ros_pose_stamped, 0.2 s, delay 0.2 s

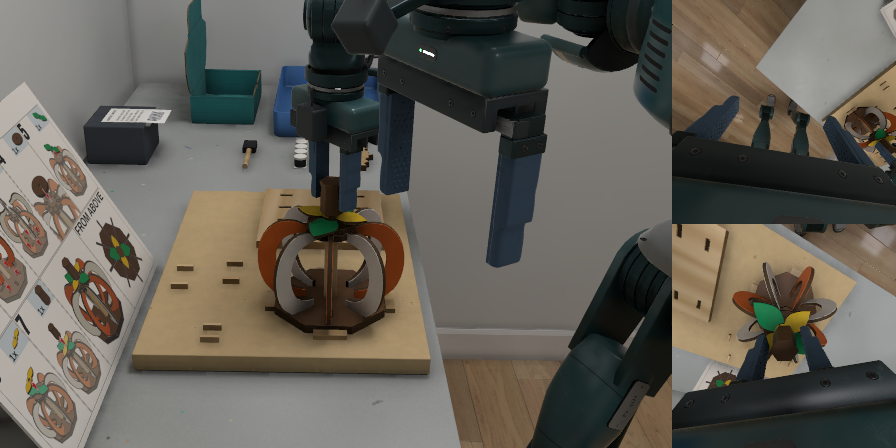R 383 -275 177, 0 1 -100, -16 99 1, 42. L 512 93 339, 0 0 -100, 0 -100 0, 110. Base. Camera 820 475 563, -45 -77 -44, -87 50 2
right_pose: {position: {x: 0.3833, y: -0.2754, z: 0.1765}, orientation: {x: -0.082, y: 0.997, z: 0.003, w: 0.001}}
right_gripper: {position: 0.0416}
left_pose: {position: {x: 0.5118, y: 0.0935, z: 0.3388}, orientation: {x: 1.000, y: 0.000, z: 0.000, w: 0.000}}
left_gripper: {position: 0.1100}
base: {forward: 0.0000, left: 0.0000, turn_left: 0.000}

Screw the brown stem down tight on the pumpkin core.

right_pose: {position: {x: 0.3833, y: -0.2754, z: 0.1763}, orientation: {x: -0.215, y: 0.977, z: 0.003, w: 0.001}}
right_gripper: {position: 0.0004}
left_pose: {position: {x: 0.5118, y: 0.0936, z: 0.3384}, orientation: {x: 1.000, y: 0.000, z: 0.000, w: 0.000}}
base: {forward: -0.0001, left: 0.0000, turn_left: 0.000}
